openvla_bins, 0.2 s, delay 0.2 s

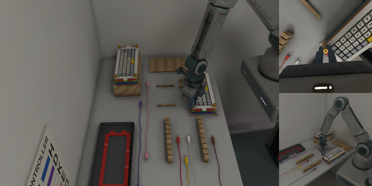R 238 49 1279, 7 73 68, 68 -53 50, 14. Base. Camera 980, -7 -73 -68

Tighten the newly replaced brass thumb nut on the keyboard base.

128 128 128 133 188 185 0 128 128 128
